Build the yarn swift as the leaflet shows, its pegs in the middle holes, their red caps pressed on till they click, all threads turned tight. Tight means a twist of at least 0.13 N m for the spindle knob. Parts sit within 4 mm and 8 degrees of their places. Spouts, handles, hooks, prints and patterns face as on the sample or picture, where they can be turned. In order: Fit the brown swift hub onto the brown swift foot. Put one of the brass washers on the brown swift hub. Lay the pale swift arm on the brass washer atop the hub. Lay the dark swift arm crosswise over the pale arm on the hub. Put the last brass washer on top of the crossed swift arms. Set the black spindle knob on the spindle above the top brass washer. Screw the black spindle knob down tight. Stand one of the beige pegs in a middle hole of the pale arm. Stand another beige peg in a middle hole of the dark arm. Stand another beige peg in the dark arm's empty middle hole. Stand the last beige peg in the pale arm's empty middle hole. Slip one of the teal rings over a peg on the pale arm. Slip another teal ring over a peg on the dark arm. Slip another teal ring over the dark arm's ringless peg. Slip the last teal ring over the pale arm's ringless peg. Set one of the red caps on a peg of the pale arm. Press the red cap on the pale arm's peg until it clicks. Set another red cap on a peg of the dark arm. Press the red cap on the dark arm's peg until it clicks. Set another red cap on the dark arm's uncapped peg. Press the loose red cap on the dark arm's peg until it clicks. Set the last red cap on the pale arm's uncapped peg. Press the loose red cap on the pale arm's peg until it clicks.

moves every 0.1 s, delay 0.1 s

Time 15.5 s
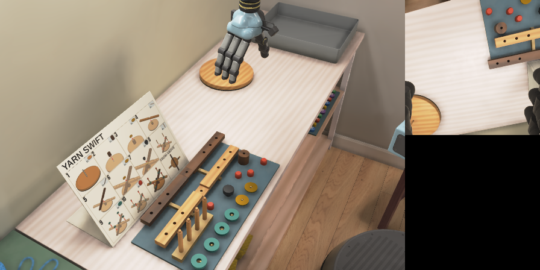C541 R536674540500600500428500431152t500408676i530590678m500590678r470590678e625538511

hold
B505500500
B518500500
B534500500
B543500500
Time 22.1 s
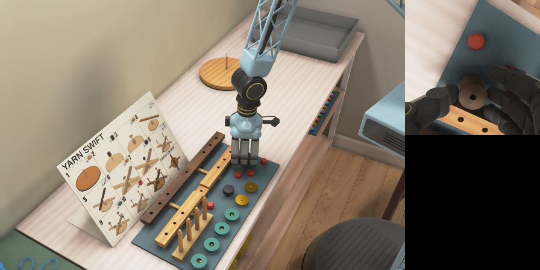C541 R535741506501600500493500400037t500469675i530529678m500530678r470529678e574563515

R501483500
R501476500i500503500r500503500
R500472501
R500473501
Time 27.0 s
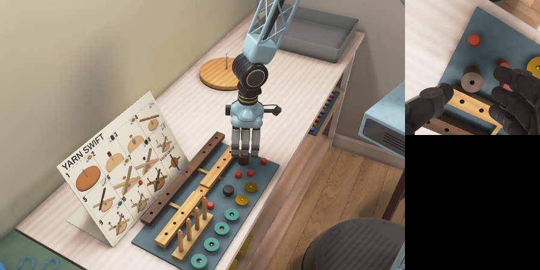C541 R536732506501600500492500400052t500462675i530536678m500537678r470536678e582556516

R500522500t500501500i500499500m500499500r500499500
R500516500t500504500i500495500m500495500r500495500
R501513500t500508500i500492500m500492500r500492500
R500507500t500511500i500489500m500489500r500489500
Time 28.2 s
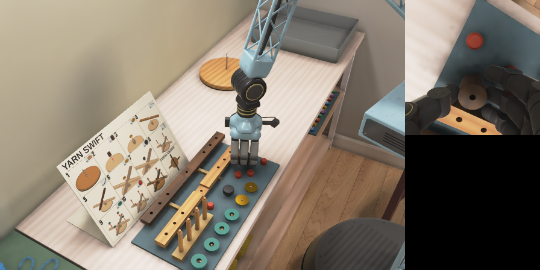C541 R535742506501600500493500400034t500470676i530526678m500528678r470526678e574564514

Rt500491500i500508500m500508500r500508500
Rt500496500
hold
Rm500499500
R501496500
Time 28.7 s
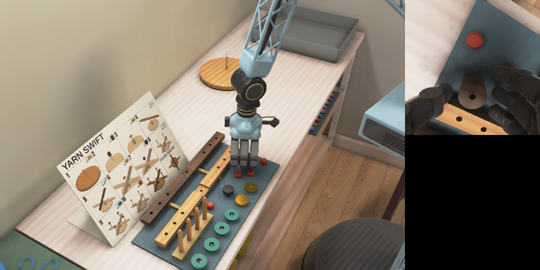C541 R535741506501600500493500400053t500461676i530536678m500537678r470536678e574564514

R501491500
R500482500
R500476500
R500472500
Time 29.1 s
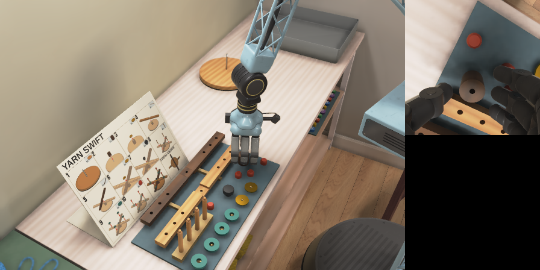C541 R535736505501600500493500400052t500461676i530536678m500536678r470536678e577561515

R500473500
R500480500
R500488500
R500495501
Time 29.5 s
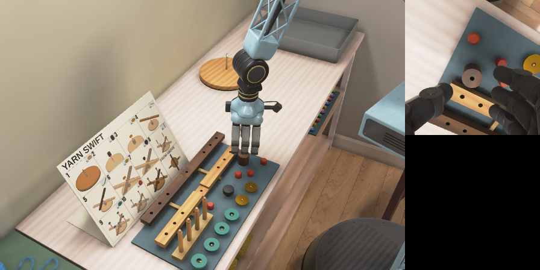C541 R535726505500600500493500400052t500461676i530536678m500536678r470536678e584553516

hold
hold
hold
R500505499
R500511499
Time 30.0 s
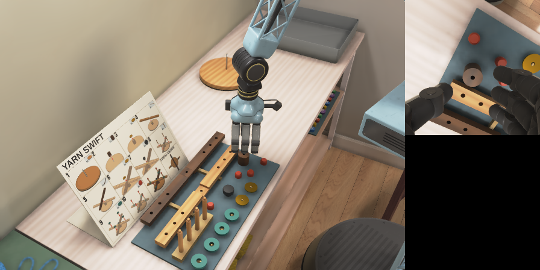C541 R535725506501600500493500400052t500461676i530536678m500536678r470536678e585553516

R500520500
R501526500
R500526500
R500522500t500501500i500498500m500498500r500498500
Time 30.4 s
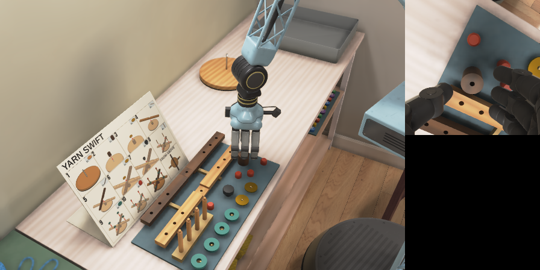C541 R535733505501600500493500400052t500461676i530536678m500536678r470536678e580558516

R500517500t500505500i500495500m500495500r500495500
R501513500t500508500i500491500m500492500r500491500
R501507500t500511500i500489500m500489500r500489500
Rt500510500i500495500m500495500r500495500
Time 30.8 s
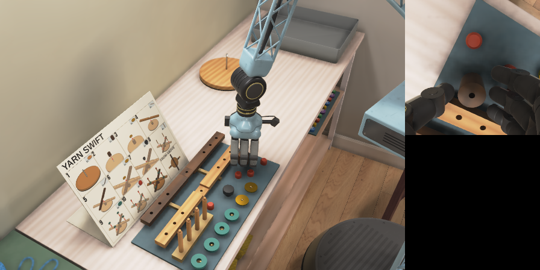C541 R535741505501600500492500400044t500464676i530532678m500532678r470532678e574563515

Rt500505500i500495500m500495500r500495500
Rt500499500i500499500m500499500r500499500
Rt500504498i500497499m500495498r500497499
Rt500510497i500495499m500493498r500495499
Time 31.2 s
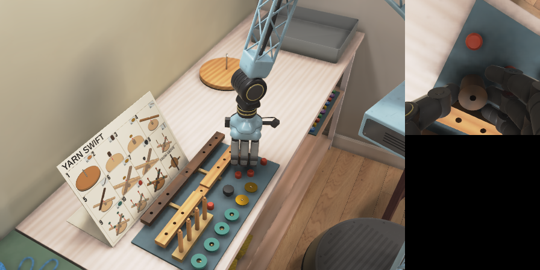C541 R535742505501600500493500400032t500471676i530525678m500527678r470525678e574564514

R500499500t500515495i500493498m500491497r500493498
R500493500
R500485500i500495499m500488497r500495499
R500472503t500509498m500486497
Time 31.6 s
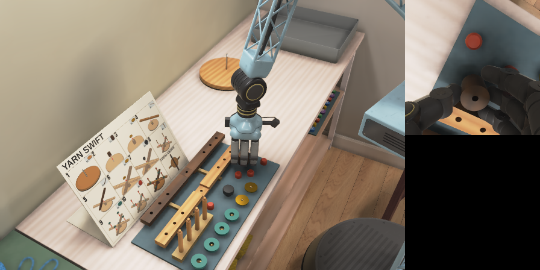C541 R535741505501600500493500400029t500476674i530519676m500528678r470519676e575563514

R500462509t500507498i500499500r500499500
R499459522500501500500t500506499m500488497
R498464535499504500500t500504499i500502500m500489497r500502500
R496476545499510500500t500503500i500503501m500490498r500503501
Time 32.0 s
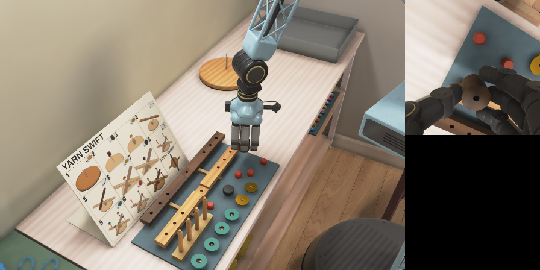C541 R535726510500600501492501400029t500476675i530516676m500529679r470516676e585553519

R496486548500515500500t500502500m500491498
R497493544500517499500t500501500i500502501r500502501e509500515
R497494540500518500500i500502501r500502501
R498495539500519500500t500501500m500493499
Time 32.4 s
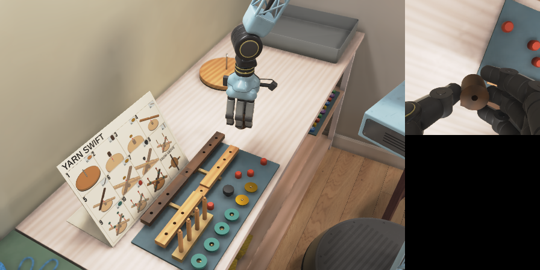C541 R533719528500600500473500404030t500474676i530519677m500527679r470519677e593551529

R497495538500519500500i500502500r500502500
R497495537501519500500m500495498
R497495537501519500500t500501499m500495498
R498494537500519500500
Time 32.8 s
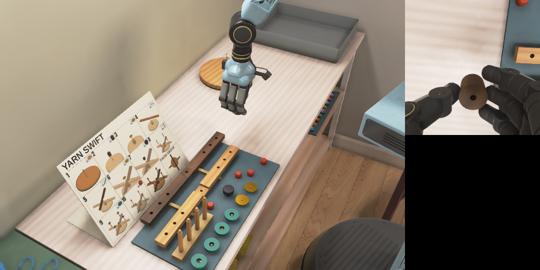C541 R532717545500600500447500415031t500472676i530521677m500526679r470521677e596551534

R498495538500519500500t500503499m500494499
R497495538501519500500t500506498i500499500m500494498r500499500
R497494537501519500500t500509497i500497499m500492498r500497499
R498494537500519500500t500510497
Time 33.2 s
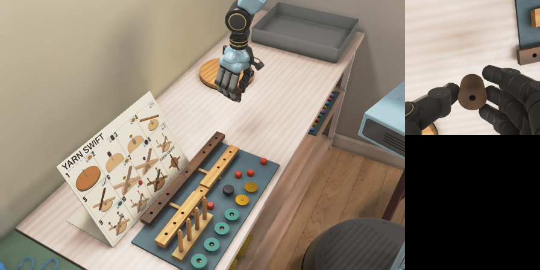C541 R531714561501600500426500433031t500472676i530521677m500526679r470521677e597553539

R498494538500519500500
R497495538501519500500t500507498i500499500m500491497r500499500
R497495537501519500500
R498495537500519500500t500505499i500500501m500492498r500500501
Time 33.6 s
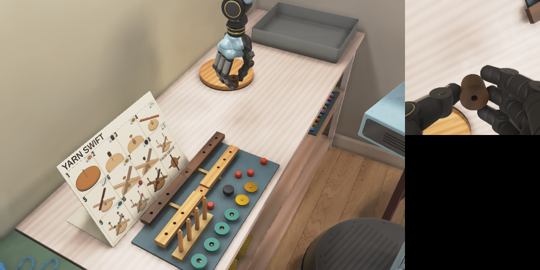C541 R529712577501600500410501457030t500474675i530519676m500527679r470519676e597555543

R497494538500519501500
R498495537501519500500t500504499i500501500r500501500
R498495537501519500500t500503499i500501500r500501500
R497494537500519500500t500502499i500502500m500493498r500502500
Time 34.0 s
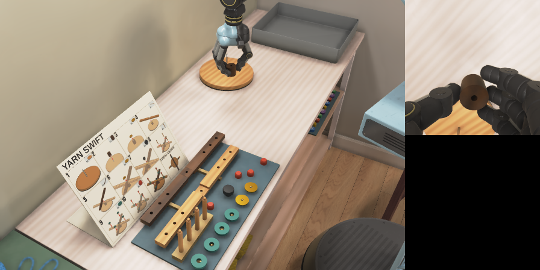C541 R528710593501600500401501485030t500474676i530519677m500527679r470519677e596559547

R498494538500519500500t500502500
R498495538501519500500m500492498
R497495537501518500500t500505499i500499500r500499500
R497495537500518500500t500506498
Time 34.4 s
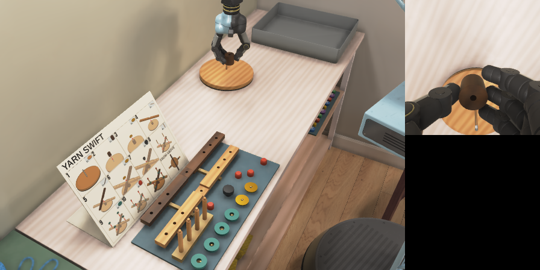C541 R527707609501600500401501513031t500472676i530521677m500526679r470521677e594564551

R497494539500519501500i500499500r500499500
R497494544501518501500
R497494548501515500500t500504499i500501500m500493498r500501500
R498502544500509500500
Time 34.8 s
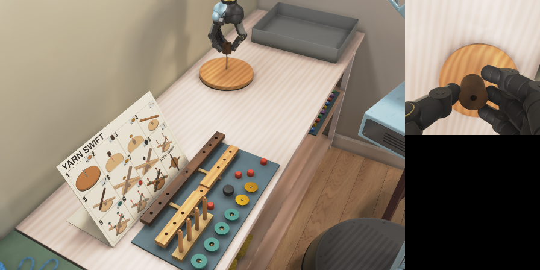C541 R525705626500600500408500540030t500473676i530520677m500526679r470520677e592571557

R498511535500504500500t500503499m500494498
R499515521501502500500
R499514508t500504499m500493498
R499508501t500505499i500499500m500492498r500499500
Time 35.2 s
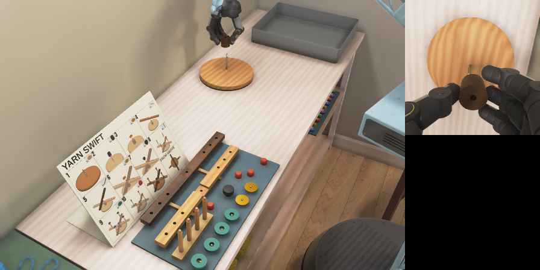C541 R525708641501600499412501548030t500473676i530520677m500526679r470520677e590582565

Rt500506499
hold
hold
Rt500504499m500493498
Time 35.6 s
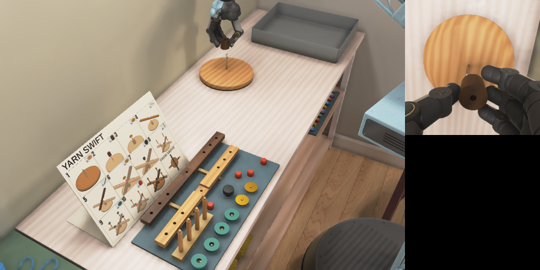C541 R524710642501600500412501548030t500473676i530520677m500526679r470520677e590584566

Rt500503499i500501500m500494498r500501500
Rt500502499
Ri500502501m500495499r500502501
hold
Rt500504499i500500501m500494498r500500501
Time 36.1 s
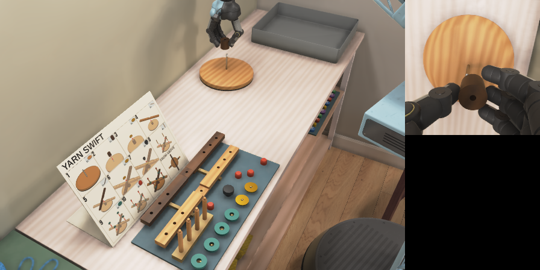C541 R524710642501600500412501548031t500472676i530520677m500526678r470520677e590583565

R501501499i500499500m500493498r500499500
R503506498499500501500
R505510498m500494499
R506513498500500501500t500503499
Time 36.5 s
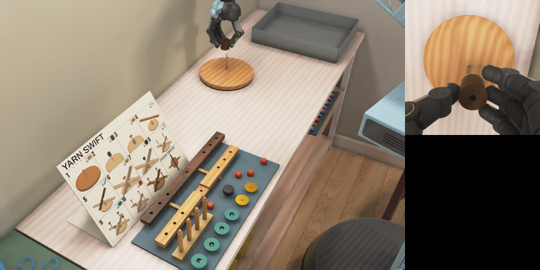C541 R525711641500600500412500548030t500472676i530521678m500526678r470521678e590583566

R505513497500500502500i500501500m500495499r500501500
R503511498
R502509500t500502500
R500505500
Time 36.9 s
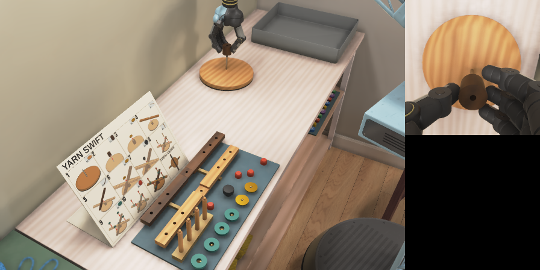C541 R527717640498600499412499548031t500472676i530521678m500526679r470521678e591584567

hold
Rt500503499
hold
hold
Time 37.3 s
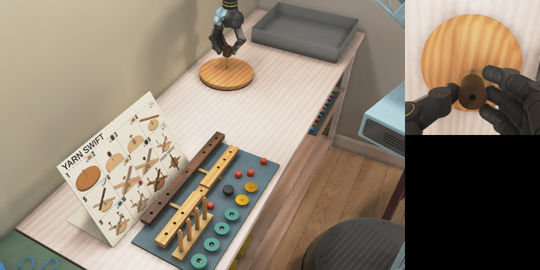C541 R527718640498600499412499548031t500472677i530521678m500526679r470521678e591585567

R500505500
R500512500
R500523500
R500529500
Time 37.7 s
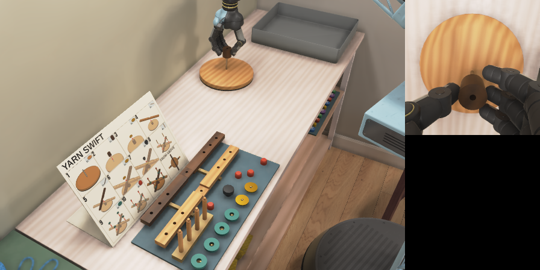C541 R527720640498600499412499548031t500472676i530521678m500526679r470521678e590586568

R500530500501500500500
R500526500m500496499
R501518499t500501500m500499500
R501511500500500500500t500499500m500501500
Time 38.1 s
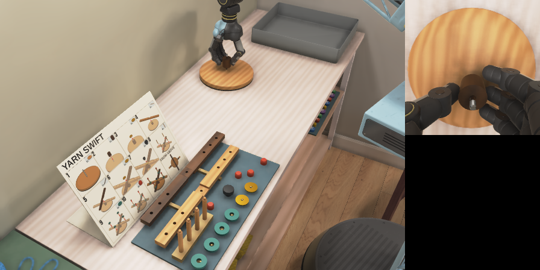C541 R527732640499600500412499548031t500472676i530521678m500526679r470521678e588593570

R500505500i500501500r500501500
Rt500499500i500502500m500501500r500502500
Rt500499500m500501500
Rt500496500i500504500m500503500r500504500
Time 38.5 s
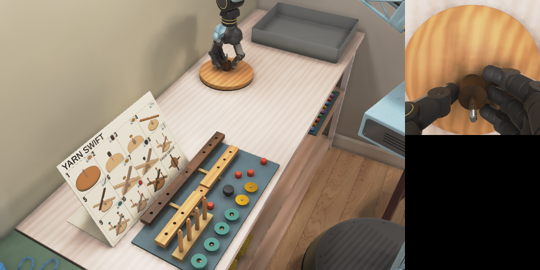C541 R527735640499600500412499548034t500471676i530523678m500528679r470523678e587595571

Rt500493500i500509500m500506500r500509500
Rt500491499i500512500m500508499r500512500
Rt500492499i500511500m500508499r500511500
R500500499m500505499
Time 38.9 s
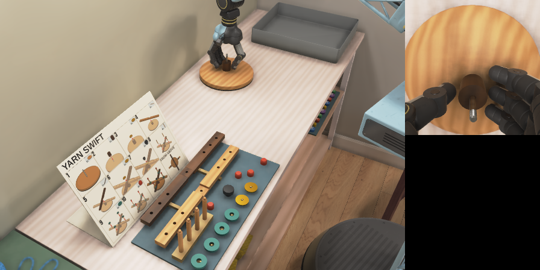C541 R527735640499600500412499548047t500464676i530532678m500534679r470532678e587595571

R498500495t500498500
R497500492
R499499490
R504499489
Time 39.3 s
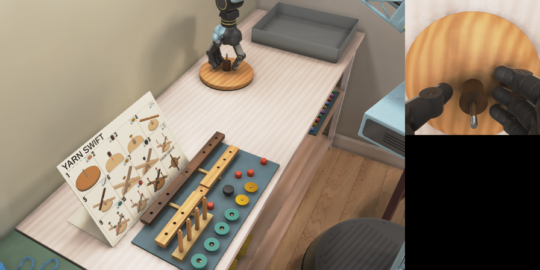C541 R526735638499600500412499548054t500461676i530537678m500537678r470537678e587594570

R509499490
R513500491
R515500492e502489496
R517501491m500497500
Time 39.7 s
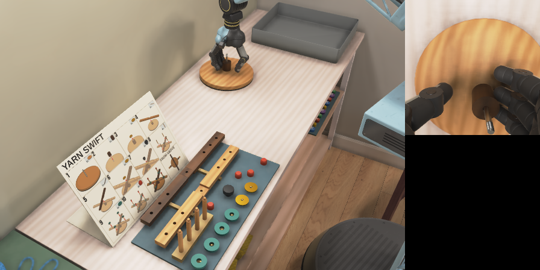C541 R529735634498600500412498548057t500461676i530537678m500541678r470542679e588590568

R518501490r500492499
R519501490m500490499r500489499
R520501490m500487498r500484498
R520501489m500485498r500482498
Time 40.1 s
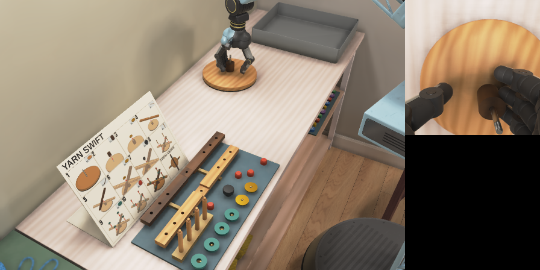C541 R535735631498600501412498547063t500461676i530537678m500547679r470548679e589585567

R520501490m500483498r500480497
R520501490m500483498r500480497
R520501490m500484497r500480496
R519501490m500485497r500481496
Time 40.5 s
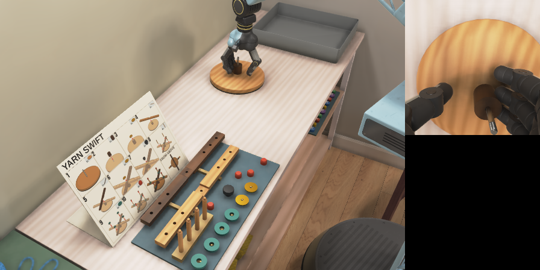C541 R542735628498600501412498547056t500461676i530537678m500540679r470541679e592581566

R517500491m500487497
R514500492r500485497
R509500495m500490498
hold
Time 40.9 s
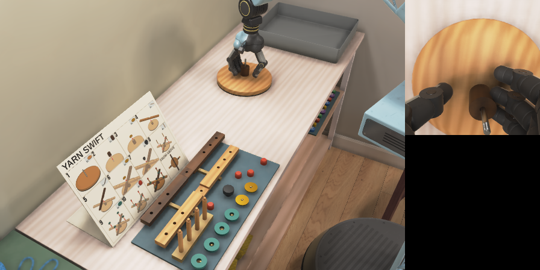C541 R547735625498600500412498548050t500461676i530537678m500534677r470535678e595578566

Rm500493499
Rr500490498
Rm500496499r500492498
Rm500498499r500493498
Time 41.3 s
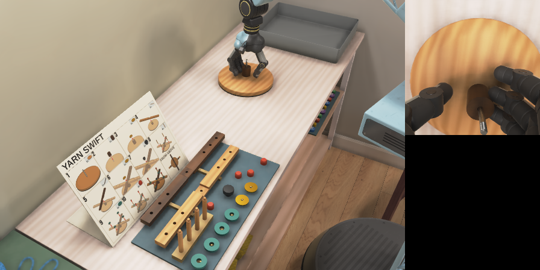C541 R547735625498600500412498548048t500461676i530537678m500532677r470532677e595577566

Rm500499500r500495499
Rm500500499r500496499
Rm500501500r500497499
R499499501m500502500r500498499
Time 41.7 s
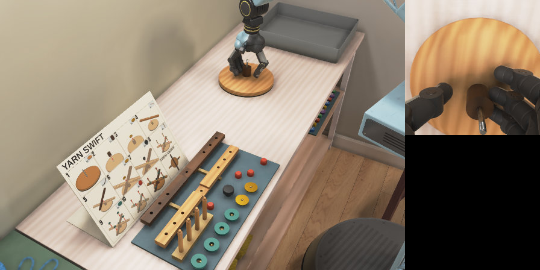C541 R548735625499600500412499548048t500461676i530537678m500532677r470532677e595577566

R494499503m500502501r500499500
R493495504m500503501r500501500
R495487503m500503501r500504501
R498477501m500503500r500506501
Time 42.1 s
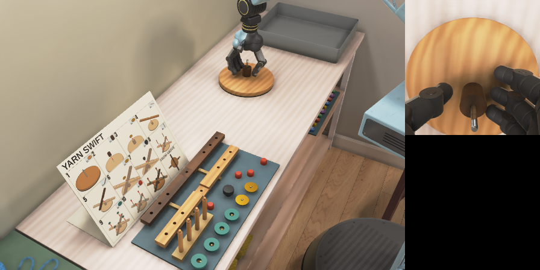C541 R546734626499600500412499548051t500461676i530537678m500535678r470531677e594578566

R499468500m500502500
R499469500
R500477500
R501488500
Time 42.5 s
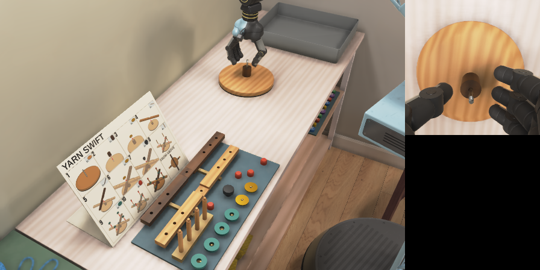C541 R545722626498600500412499548053t500461676i530537678m500537678r470536678e597571562

hold
hold
hold
hold
hold
